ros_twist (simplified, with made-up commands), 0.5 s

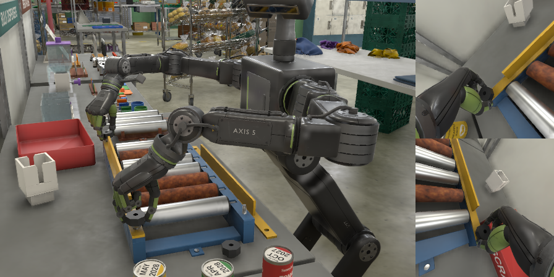R 526 -199 1025, -1 0 -100, 68 73 -1, 19, tips 15 23 124, 16 70 125, 6 43 67, -10 40 60, -21 39 54. L 521 361 1028, 0 0 -100, -98 21 0, 19, tips 15 -23 124, 15 -70 125, 7 -44 67, -9 -40 59, -21 -39 53. Base. Camera 623 1147 1457, -29 -90 -32, -95 31 0

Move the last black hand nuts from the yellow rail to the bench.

right_twist: {linear: {x: 0.002, y: 0.000, z: 0.000}, angular: {x: 0.02, y: 0.01, z: 1.55}}
right_gripper: {position: 0.004}
right_thumb: {thumb_x: -0.002, thumb_y: -0.001, thumb_z: 0.000}
right_index: {index_x: 0.000, index_y: 0.000, index_z: 0.000}
right_middle: {middle_x: 0.000, middle_y: 0.002, middle_z: -0.006}
right_ring: {ring_x: -0.002, ring_y: 0.003, ring_z: -0.003}
right_little: {little_x: -0.001, little_y: 0.002, little_z: -0.002}
left_twist: {linear: {x: 0.000, y: 0.001, z: -0.001}, angular: {x: 0.00, y: 0.00, z: 1.76}}
left_gripper: {position: 0.004}
left_thumb: {thumb_x: -0.001, thumb_y: 0.002, thumb_z: 0.000}
left_index: {index_x: 0.000, index_y: 0.000, index_z: 0.000}
left_middle: {middle_x: 0.000, middle_y: -0.002, middle_z: -0.008}
left_ring: {ring_x: -0.002, ring_y: -0.002, ring_z: -0.003}
left_little: {little_x: -0.001, little_y: -0.003, little_z: -0.004}
cmd_vel: {linear: {x: 0.000, y: 0.000}, angular: {z: 0.000}}
